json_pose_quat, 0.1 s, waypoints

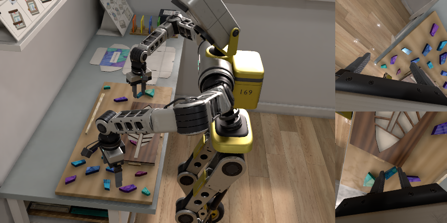R 370 -225 79, 1 0 -100, 79 62 0, 35. L 386 379 171, 0 1 -100, 50 -87 -1, 110. Base. Camera 180 1257 1097, 3 -80 -60, -100 -6 3
{"right": {"position": [0.370, -0.225, 0.079], "rotation": [0.003, 0.437, 0.899, 0.000], "gripper": 0.035}, "left": {"position": [0.386, 0.379, 0.171], "rotation": [0.004, -0.966, -0.259, 0.001], "gripper": 0.110}, "base": [0.000, 0.000, 0.000]}

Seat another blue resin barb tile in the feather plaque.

{"right": {"position": [0.357, -0.204, 0.082], "rotation": [0.003, 0.230, 0.973, 0.000], "gripper": 0.033}, "left": {"position": [0.386, 0.379, 0.172]}, "base": [0.000, 0.000, 0.001]}
